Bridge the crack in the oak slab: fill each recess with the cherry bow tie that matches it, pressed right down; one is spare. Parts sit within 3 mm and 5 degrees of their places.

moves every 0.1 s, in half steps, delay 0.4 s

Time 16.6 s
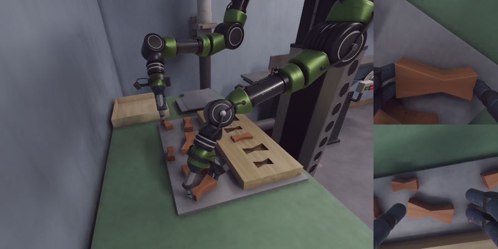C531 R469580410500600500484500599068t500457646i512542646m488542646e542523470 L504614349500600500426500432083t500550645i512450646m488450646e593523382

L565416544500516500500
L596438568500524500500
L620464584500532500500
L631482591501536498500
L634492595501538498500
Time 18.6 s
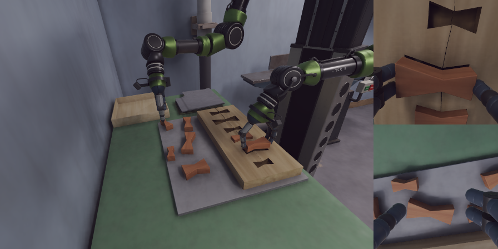C531 R469580410500600500484500599068t500457646i512542646m488542646e542523470 L555603386500600500403500475082t500549645i512450646m488450647e656527393

hold
L499498502
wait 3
L502500501
L502502501
L502506501
L502508501
L502512501
L502514501
L502516501
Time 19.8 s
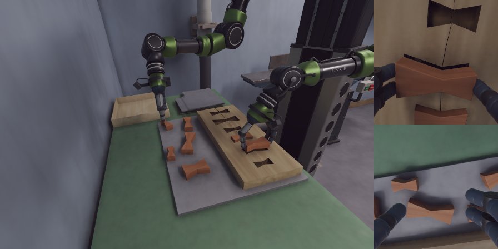C531 R469580410500600500484500599068t500457646i512542646m488542646e542523470 L555603386500600500403500475082t500549645i512450646m488450647e656527392

L502516501
L502516501
L502514501
L502514501498500499500t500483499i500514500m500514500
Lt500493500i500506500m500506500
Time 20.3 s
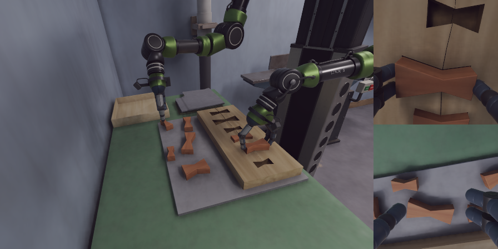C531 R469580410500600500484500599068t500457646i512542646m488542646e542523470 L555606386500600500403500475082t500549645i512450646m488450647e655527392

Lt500501500i500499500m500499500
L502502501t500502500i500498500m500498500
Lt500503500i500497500m500497500
Lt500504500i500496500m500496500
Lt500508500i500493500m500493500
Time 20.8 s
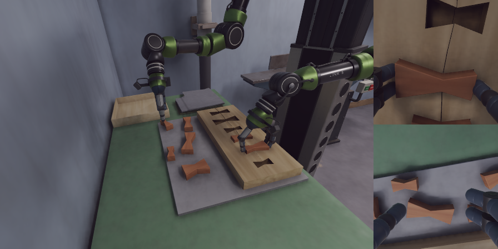C531 R469580410500600500484500599068t500457646i512542646m488542646e542523470 L555608386501600499403501475083t500550645i512449646m488449646e654528392

Lt500508500i500493500m500492500
Lt500504500i500494500m500492500
Li500500501m500494500
R505506494 L504486502t500499500i500502500
R508516484 L502466501t500498500i500501500m500500501
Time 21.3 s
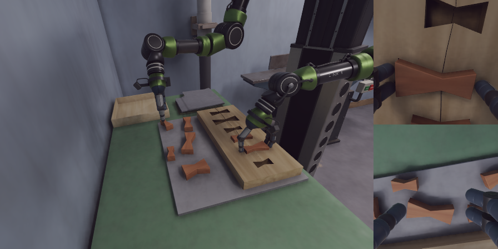C531 R469580410500600500484500599068t500457646i512542646m488542646e542523470 L555608386501600499403501475098t500558645i512442646m488444646e654528392

R513536464500502500500 L502428496t500494501i500503500m500506501
R519556447500504500500 L504392491500498500500t500490501i500505501m500510501
R524574432 L511364472500490500500t500501500i500501500m500503500
R528586423500504500500 L517352450500480500500
R525590428499504502500 L529380412500466500500
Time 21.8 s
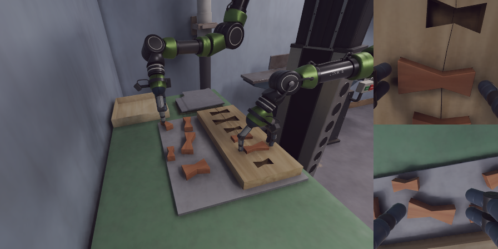C531 R470582408500600500484500599068t500457646i512542646m488542646e542523469 L555604386501600499403501475099t500557645i512442647m488440647e656527392

R521588441499504502500 L541422376500452500500
R516574461 L551462347500442500500
R510556478 L555484333500436500500
R506534492 L555494329500434500500
L556498327498434499500
